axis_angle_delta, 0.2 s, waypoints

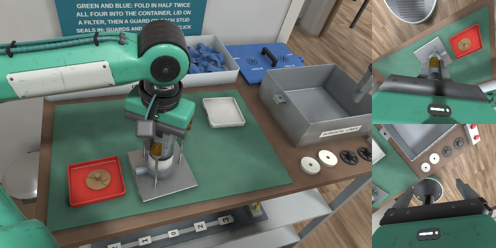R 571 -220 260, 0 0 -100, 0 -100 0, 110. L 407 240 175, -1 -1 -100, 22 98 -1, 23. Base. Camera 77 190 591, 70 1 -72, 13 -98 12

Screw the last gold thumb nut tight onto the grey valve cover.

right position: 0.0 0.0 0.0; rotation: 0.27 -0.96 -0.05 0.1
left position: 0.0 0.0 0.0; rotation: -0.01 -0.01 -1.00 26.5; gripper: 1.3
base: 0.0 0.0 0.0
